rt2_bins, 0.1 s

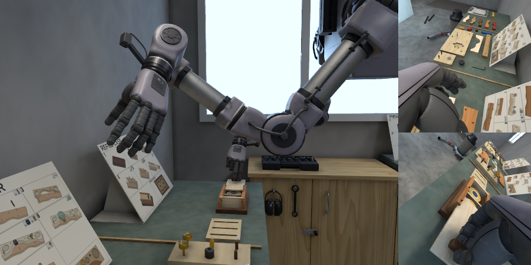R 379 -383 64, 17 4 -98, 1 100 4, 8, tips 15 34 124, 21 57 125, 5 57 125, -12 43 55, -28 40 51. L 572 420 366, 63 13 -77, 49 -84 25, 96, tips 15 12 123, 26 -105 124, 5 -106 125, -16 -106 122, -40 -102 103. Base. Camera 315 1000 439, 16 -98 -13, -99 -16 -2

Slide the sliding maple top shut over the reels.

0 128 136 128 128 128 128 255 128 128 128 128 128 128 128 128 128 128 128 128 128 128 128 128 128 128 128 128 128 0 128 128 128 128 128 128 128 128 128 128 128 128 128 128 128 128 128 128
